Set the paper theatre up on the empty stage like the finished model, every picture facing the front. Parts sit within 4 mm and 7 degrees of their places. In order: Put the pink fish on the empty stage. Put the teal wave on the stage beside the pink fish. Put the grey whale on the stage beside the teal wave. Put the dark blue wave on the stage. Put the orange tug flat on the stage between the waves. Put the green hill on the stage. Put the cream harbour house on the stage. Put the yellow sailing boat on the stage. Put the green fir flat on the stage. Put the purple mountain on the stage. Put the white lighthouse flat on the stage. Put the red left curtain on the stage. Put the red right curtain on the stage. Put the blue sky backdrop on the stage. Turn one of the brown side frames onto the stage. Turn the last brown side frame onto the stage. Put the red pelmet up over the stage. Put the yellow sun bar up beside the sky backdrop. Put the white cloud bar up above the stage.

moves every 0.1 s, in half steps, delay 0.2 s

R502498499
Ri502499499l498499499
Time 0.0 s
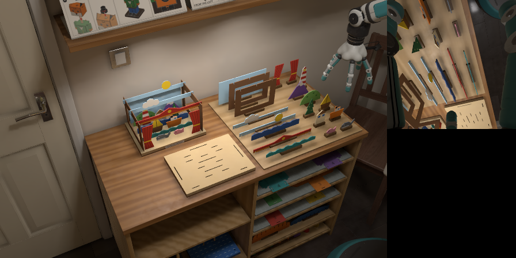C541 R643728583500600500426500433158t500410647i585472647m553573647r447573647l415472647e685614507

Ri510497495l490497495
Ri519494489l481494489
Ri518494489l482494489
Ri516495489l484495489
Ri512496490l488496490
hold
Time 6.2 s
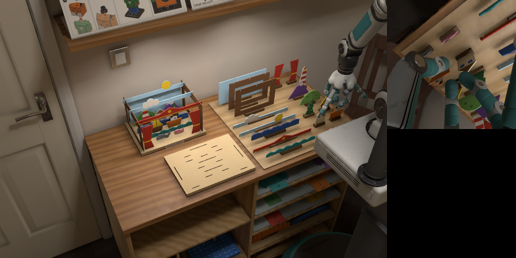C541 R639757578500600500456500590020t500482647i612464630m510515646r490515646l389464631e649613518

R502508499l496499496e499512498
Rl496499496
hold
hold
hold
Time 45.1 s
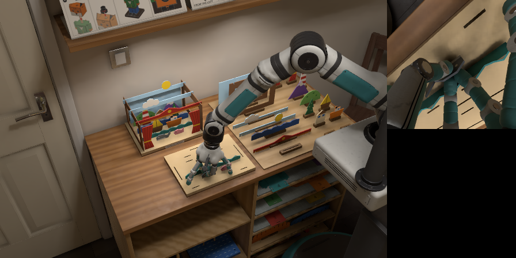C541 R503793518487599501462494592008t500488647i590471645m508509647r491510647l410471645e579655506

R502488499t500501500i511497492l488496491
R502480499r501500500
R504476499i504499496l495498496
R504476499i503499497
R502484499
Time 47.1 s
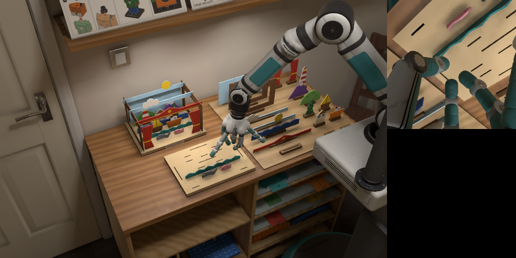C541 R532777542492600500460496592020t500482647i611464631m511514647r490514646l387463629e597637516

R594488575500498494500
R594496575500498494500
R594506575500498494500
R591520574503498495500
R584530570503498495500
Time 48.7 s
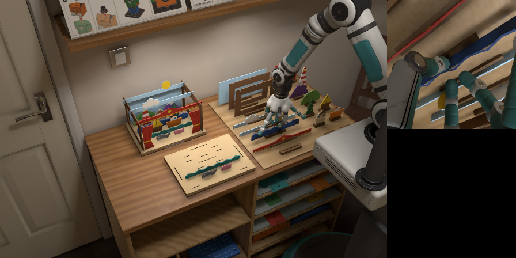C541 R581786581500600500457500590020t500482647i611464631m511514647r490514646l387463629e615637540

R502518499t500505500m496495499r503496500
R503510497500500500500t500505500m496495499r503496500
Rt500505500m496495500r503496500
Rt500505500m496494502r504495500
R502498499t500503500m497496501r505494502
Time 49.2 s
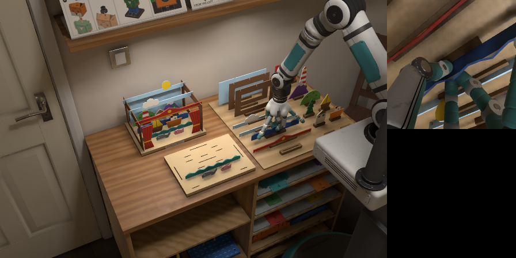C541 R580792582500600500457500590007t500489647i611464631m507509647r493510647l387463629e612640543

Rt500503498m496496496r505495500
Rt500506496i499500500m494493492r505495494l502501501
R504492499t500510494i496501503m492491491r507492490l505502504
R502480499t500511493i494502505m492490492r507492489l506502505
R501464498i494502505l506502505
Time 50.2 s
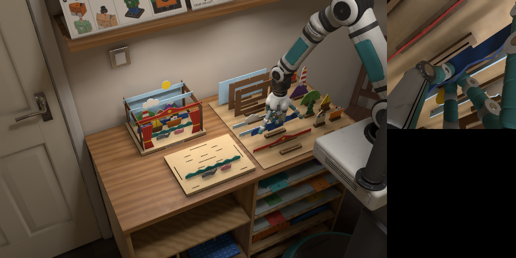C541 R578781580500600500457500590001t500493646i600467640m505507648r493507647l396466637e616634537

R390478442l507502504
R387490438501500502500m493490493l507502504
R387494438
R387496438502500501500i504499498l504502502
R389502438
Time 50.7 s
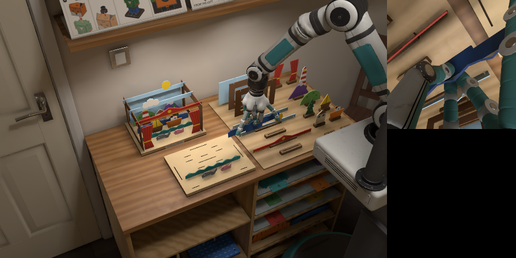C541 R550772566500600501457499590001t500493646i596468643m505507648r493507647l406469643e607634526

R389510438501500504500
R392522441501500504500l502500501
R401536445i499501501
R421548454
R443554466501500504500
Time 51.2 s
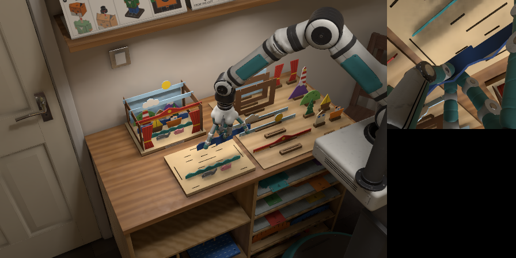C541 R518775549500600503457497590001t500493646i599467640m505507648r493507647l410471645e590645519

R468548482i501500499r508492494
R490536493
R499518498
hold
hold
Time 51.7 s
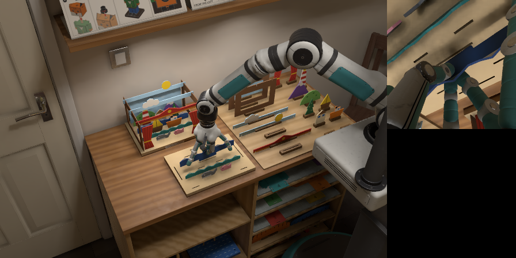C541 R504788541499600503457496590001t500493646i597469642m506507648r493507647l411471645e579658517

hold
R502498501497502503500
R503498503496504507500
R505498503
hold
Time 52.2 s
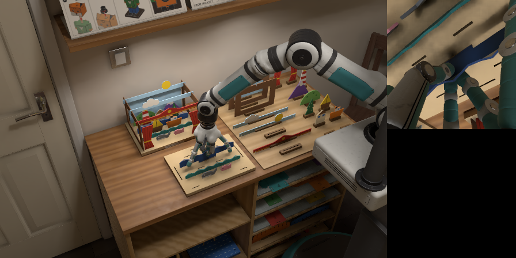C541 R504789542497600502458497591001t500493646i596469643m506507648r493507647l411471645e579659517

hold
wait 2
R503500497
R503504497
R503508497
R501508498
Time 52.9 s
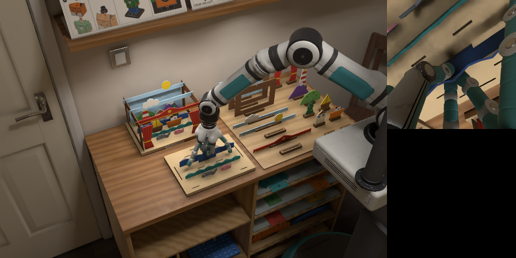C541 R504789542495600501459497591001t500493646i596469643m506507648r493507647l411471645e580658518

R502508499
R502508501
R502508501
R502506499
hold
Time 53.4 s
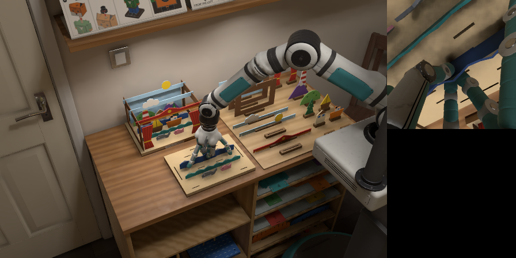C541 R504792542495600501459497591001t500493646i596469643m506507648r493507647l411471645e579660518

hold
Rt500506497i503499498m495492495r505494496
Rt500502499i501500499m498497499r502498499
Rt500499500i501500500m500501500r500501500
hold
Ri502499499m501501499r500501499
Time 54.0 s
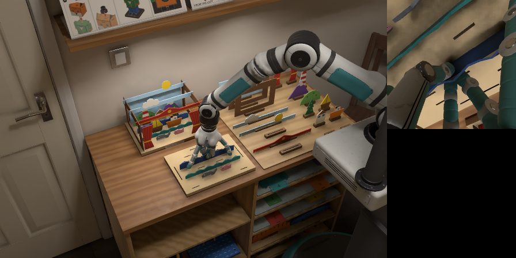C541 R504793542495600501459497591002t500492647i595469643m506507648r493508648l411471645e578660518

Rt500499499r500501499
Rt500497499i503499498m502503499r499502499l496499498
Rt500492499i507498495m503505499r497504499l489497494
R502498499t500491500i509497493m504506499r497506499l487496492
Rt500494501i513495489r498504500l487496492
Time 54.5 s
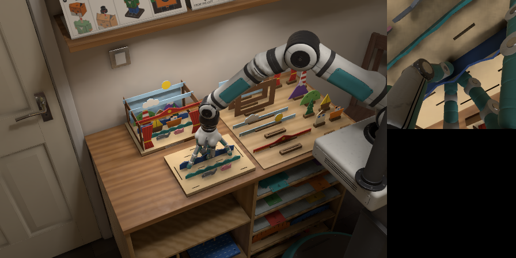C541 R504793542495600501459497591006t500490646i596469643m507509648r492509647l411471645e578661518

Rm502503500l488496491
Ri509497493l489497492
R504494499l492497493
R504476499
R504456501i504499496
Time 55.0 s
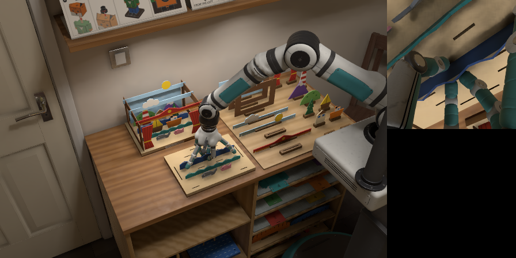C541 R504793542495600501459497591020t500482647i605466636m511515647r489514647l392465634e578661518

R519440507i504499496
R540430516
R570436528i502499498
R599448541
R613466547
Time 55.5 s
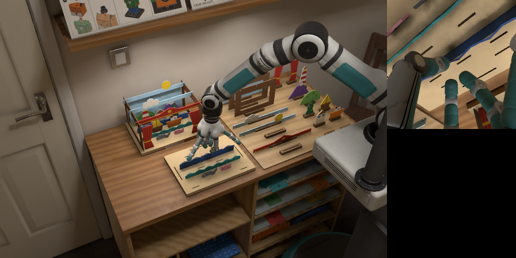C541 R508781543495600502458496591020t500482647i609465633m511515647r489514647l388463629e584651518

R618480550i504499496
R620490549499500498500
R620494551499500496500
R620494551
R620494551499498496500
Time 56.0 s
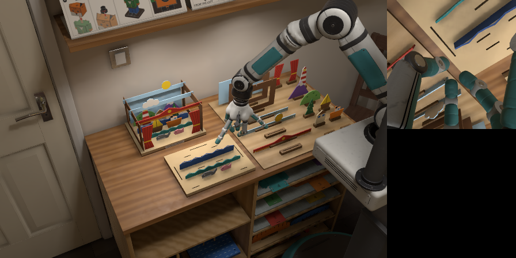C541 R538773556495600501458497591020t500482647i608465633m511515647r489514647l388463629e602635522

R620490549
R620488549501500496500
R620488551501500496500
R620490551501498496500
R620492551501498496500
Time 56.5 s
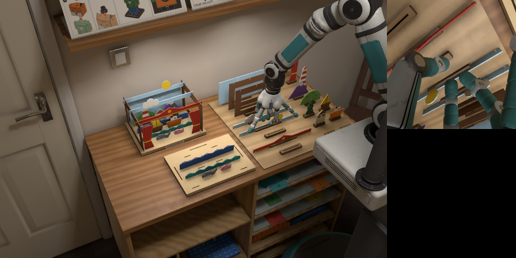C541 R571771570497600500458499591020t500482647i608465633m511515647r489514647l388463629e618628527

R620498551
R620504551
R620508551
R620510551
R620514551
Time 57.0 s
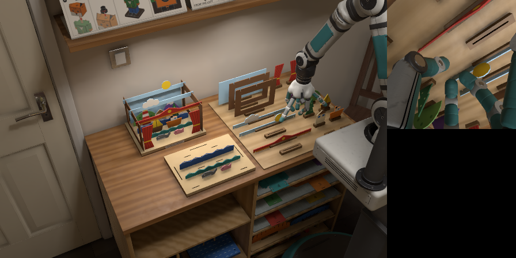C541 R604770584499600500457499590020t500482647i608465633m511515647r489514647l388463629e633625532

R618518552
R616520550
R604520545
R587518538
R564516528
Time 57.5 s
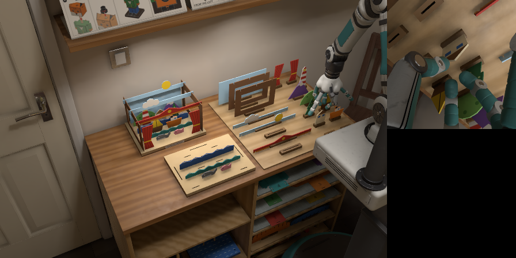C541 R637775598499600500457500590020t500482647i608465633m511515647r489514647l388463629e646628541

R543514519
R522506511
hold
R499498498499500498500
hold
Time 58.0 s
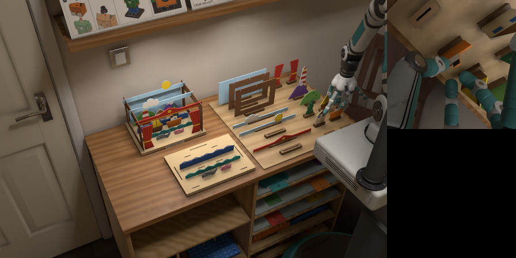C541 R653779605499600500457500590020t500482647i608465633m511515647r489514647l388463629e653632548

hold
hold
hold
R499500498
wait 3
R501518498t500504500m497497500r502497500
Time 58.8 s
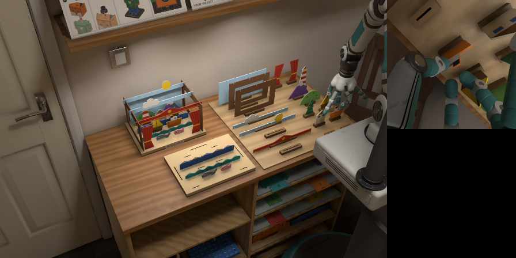C541 R652779605500600500457500590020t500482647i608465633m511515647r489514647l388463629e652632548

R501536498t500505500m497496500r503496500
R501536498t500505500m497495500r503496500
R502526499t500505500m496495500r504495500
R502514499t500505500m496495500r504495500
R499504498t500505500m496495500r504495500
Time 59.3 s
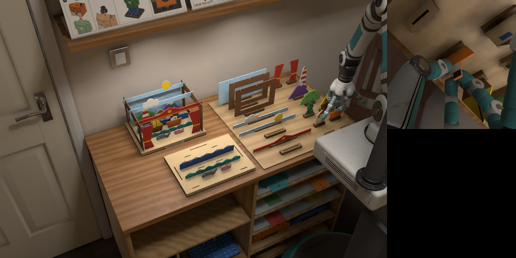C541 R652786605500600499457501590011t500487647i608465633m508511647r492511647l388463629e652635552

R499500498t500506499m495493501r505494501
Rt500502499r505494501
Rt500504497m495495495r505495495l501501501
R501498498t500508494i501500499m493492491r507492491l506502505
R501490498t500511493i497501502m492492490r508492490
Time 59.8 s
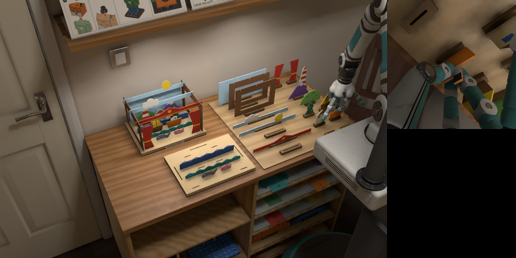C541 R652787605500600500457500590003t500491647i608465633m506507651r494507651l388463629e652637554

R501480498i495501504l506502505
R501466498t500508496i495501504m493491493r507491493l506502505
R498452494l506502505
R486438479i498501501l506502504
R468432461l506502504
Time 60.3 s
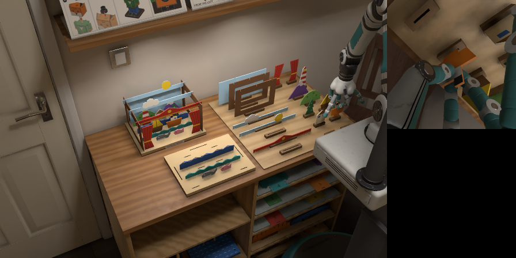C541 R652782605500600500457500590001t500493646i602467639m506507648r494507648l395466636e653634551

R444438441l506502504
R422450430t500508495i496501502r507492494l507502504
R404468431500500500500i495502503m493492494l507502504
R393486439501500502500i494502503
R389496444i495502503l505502502
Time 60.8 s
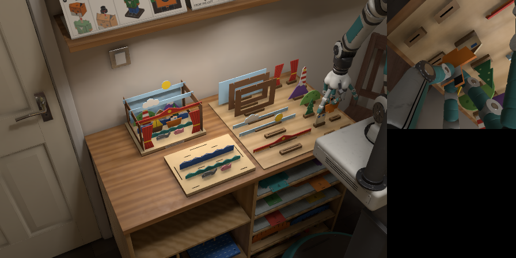C541 R638766591500600500457500590001t500493646i598468641m506507648r494507648l405469642e648623532

R387500447
R387502447501500502500i496501502l503501501
R387504447
R386506449
R385508451
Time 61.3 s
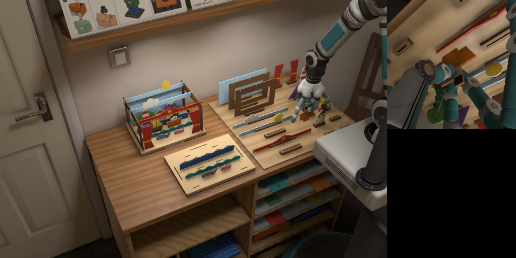C541 R606766576500600502457499590001t500493646i591471644m506507648r494507648l411471645e637620523

R385508451
R385508451
R385510451501500504500
R385510451
R385510451
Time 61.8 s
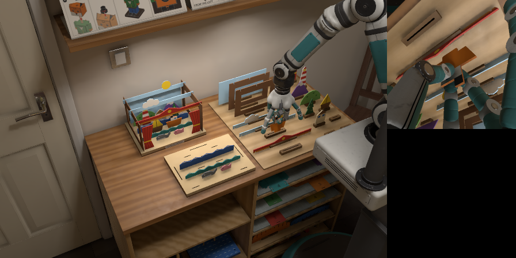C541 R574768562500600502457498590001t500493646i590471645m506507648r494507648l411471645e623624521

R383510454
R383512454
R385516453501500502500
R389522454
R396528456
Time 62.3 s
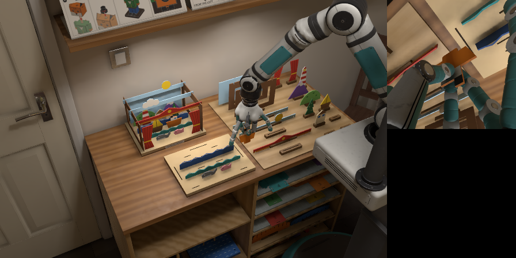C541 R541771550500600503457498590001t500493646i590471645m506507648r494507648l411471645e605632519

R413534464t500509495i499500500m492492494r507493495
R434540473
R465538485
R488532493
R499516498
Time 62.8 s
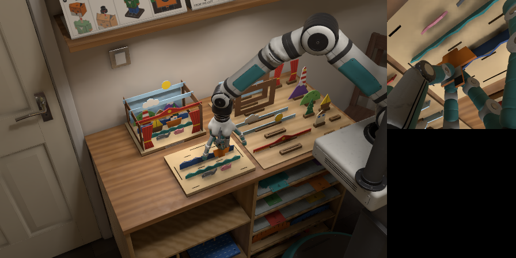C541 R517781540500600503457497590001t500493646i589471645m506507648r494507648l411471645e588645516

R502504499
R502498499501500502500
R502498499
hold
R504498499507498502500
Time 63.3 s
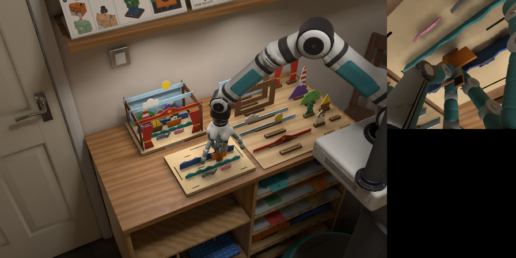C541 R516784540499600503457497590001t500493646i589471645m506507648r494507648l411471645e585649516

R504496499512498505500
R503498497
R504500499
R502500501
hold
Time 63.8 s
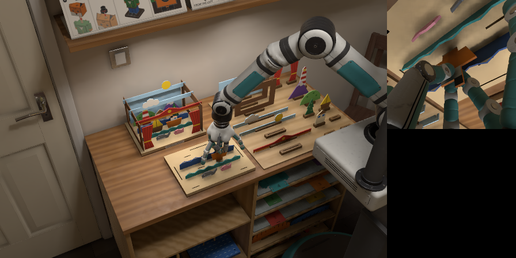C541 R516784539497600508456491590001t500493646i589471645m506507648r494507648l411471645e586648514

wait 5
R504498499
hold
hold
hold
R502502499t500509494m492493494
R502506499
R504508499
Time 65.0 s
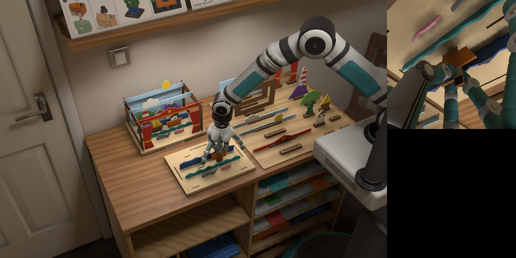C541 R516785540497600508456491590001t500493646i589471645m506507648r494507648l411471645e586648515

R504510499
R504510499m493491493
R502508499
R502506499
hold
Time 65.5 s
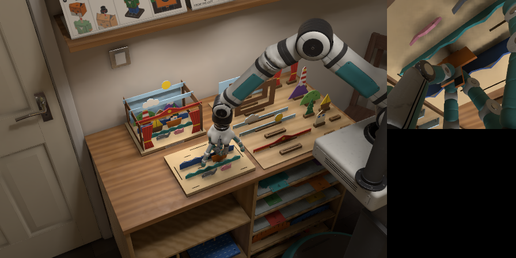C541 R517788540497600508456491590001t500493646i589471645m506507647r494507648l411471645e585649515

hold
Rt500508495m493493494r506494495
Rt500503498m497497498r503498498
Rt500499500m500501500r500501500
hold
Rt500499500m500501500r499501500
Rm500500499
Rt500498499i502500499m501502499r499502499l498500499
Rt500493500i507498497m503504499r497505499l493498497
Rt500490500i515495492m504506499r496506499l488496493
Rt500493501i516495490m503505500r497505500l487496492
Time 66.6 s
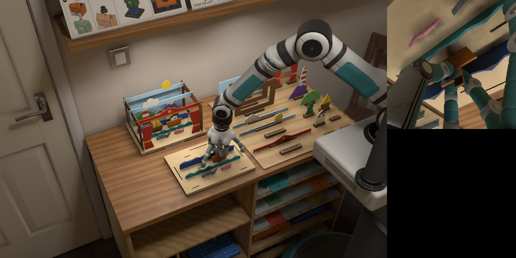C541 R516789540497600508456491590006t500491646i589471645m507509647r492509648l411471645e584650515

Ri512496491l487496491
Rr500501500l490497493
Ri505498496l492497494
R502482499l494498495
R504464499l495498496
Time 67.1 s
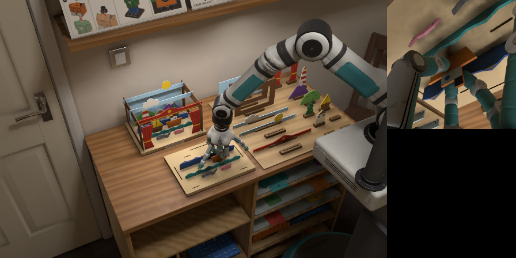C541 R516789540497600508456491590020t500482646i604466637m511515647r489515647l394466635e584650515

R507446502i504499497
R515436508i504499496
R534438526
R556444544i504499496
R576454562
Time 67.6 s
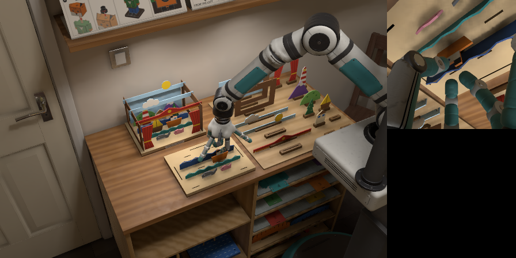C541 R518778541496600508456491590020t500482646i609465633m511515647r490514647l387463629e590643514

R589462573i504499496
R594470577
R596478577498500499500
R598490576
R597500579497500497500
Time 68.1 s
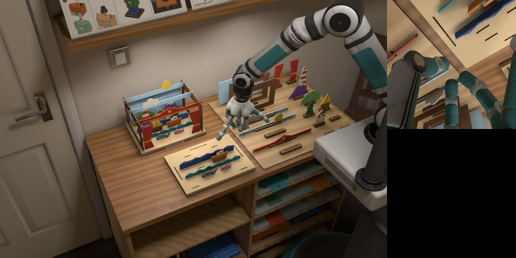C541 R538766558496600508456491590020t500482646i609465633m511515647r490514647l387463629e605632519

R597504579
R599504578499502498500
R597504579498502499500
R597506579497500497500
R597508581
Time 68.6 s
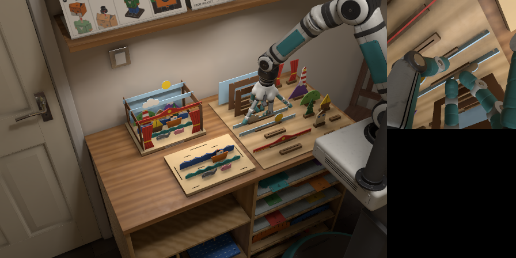C541 R565766580497600505457494590020t500482646i608465633m511515647r490514647l387463629e617629529

R596510581499500498500
R595510579498500499500
R595510579497500497500
R597510579
R597510579499500498500
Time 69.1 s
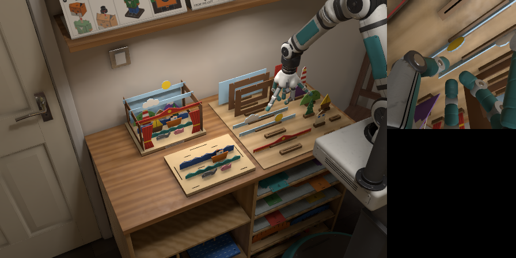C541 R592769602498600502456498590020t500482646i608465633m511515647r490514647l387463629e627632541

R595512579
R593516578
R584518568
R570520557
R548522538
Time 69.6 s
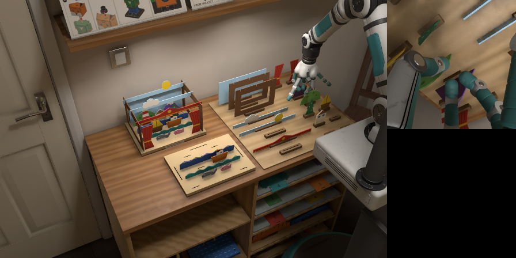C541 R618773624499600500456500590020t500482646i608465633m511515647r490514647l387463629e637639554

R529524523
R513516511
hold
R501498498
hold
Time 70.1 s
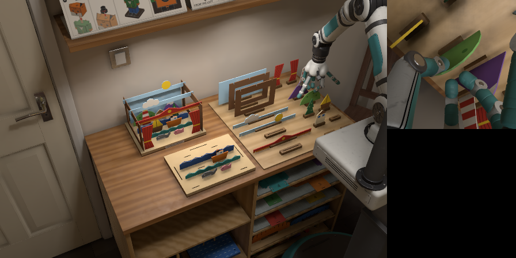C541 R630779634500600500456500590020t500482646i608465633m511515647r490514647l387463629e642646561

hold
hold
R499498498
hold
R499498498
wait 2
R502518499m499499500r501499500
R502536499t500504500m497496500r503496500
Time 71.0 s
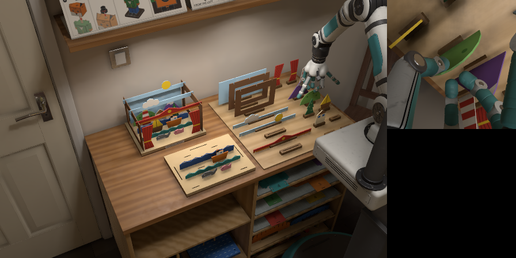C541 R630779634500600500456500590020t500482646i608465633m511515647r490514647l387463629e642646561

R501536498
R501526498t500504501m497495500r503495500
R501514498t500505500m496495499r504495499
R500504500t500505500m496495500r504495500
Rt500506500m496495500r504495500
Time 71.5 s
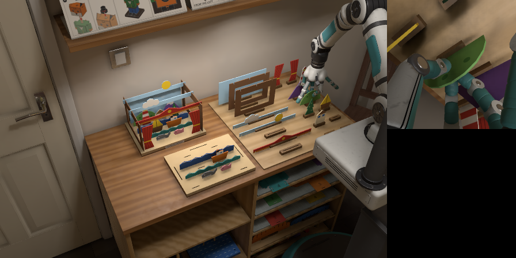C541 R630786634500600500456500590012t500486647i608465633m508511647r492511647l387463629e641650565

Rt500505500m495495502r505494502
R501498498t500501500m495495501
R501498498t500504497i503499497m495495495r505495495l501500501
R501490498t500507494i501500499m493493491r507492490l504501504
R501480498t500511493i497501502m492492490r508492490l507503507
